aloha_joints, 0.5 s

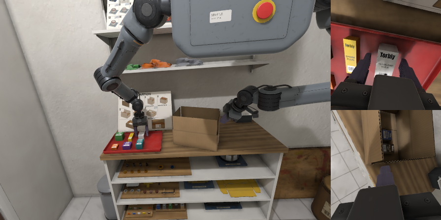R joints 2 41 -80 126 34 -53 -39, 250 -35 192, 50 37 -78, 86 -9 50, 0. L joints 8 49 -29 69 -58 -31 84, 355 475 36, 0 0 -100, 18 -98 0, 65. Torso joints 700. Base. Camera -547 89 545, 92 21 -34, 20 -98 -7
[0.142, 0.862, -0.505, 1.201, -1.014, -0.540, 1.460, 0.69, 0.026, 0.724, -1.402, 2.204, 0.591, -0.929, -0.685, 0.00, 0.700, 0.000, 0.000, 0.000]

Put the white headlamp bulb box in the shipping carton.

[0.143, 0.859, -0.507, 1.196, -1.007, -0.540, 1.454, 0.27, 0.026, 0.724, -1.402, 2.204, 0.589, -0.928, -0.684, 0.00, 0.700, 0.000, 0.000, 0.000]
